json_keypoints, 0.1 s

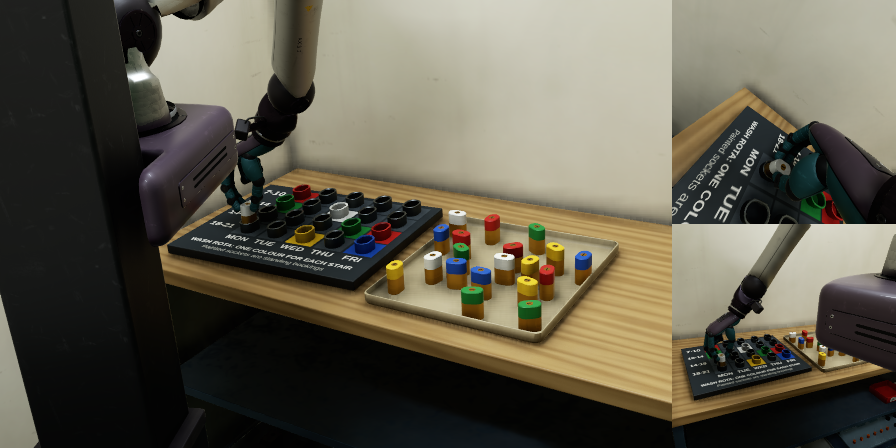R 544 44 69, 0 0 -100, 36 93 0, 15, tips 14 31 124, 24 61 125, 6 62 125, -10 43 56, -22 42 51. Camera -842 -457 629, 90 22 -39, 20 -98 -9
{"arm": {"points": [544.1, 43.4, 189.4, 537.6, 27.4, 69.4, 550.4, 60.0, 69.4], "thumb": [14.4, 31.2, 124.0], "index": [23.7, 60.7, 125.4], "middle": [5.6, 61.8, 125.2], "ring": [-10.2, 43.1, 56.0], "little": [-21.9, 41.7, 51.1]}}

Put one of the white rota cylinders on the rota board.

{"arm": {"points": [543.7, 43.1, 184.6, 540.0, 33.8, 64.6, 547.5, 52.8, 64.6], "thumb": [15.0, 42.1, 121.0], "index": [22.7, 54.8, 123.5], "middle": [5.5, 56.8, 123.2], "ring": [-10.4, 43.4, 55.9], "little": [-21.2, 40.8, 51.8]}}
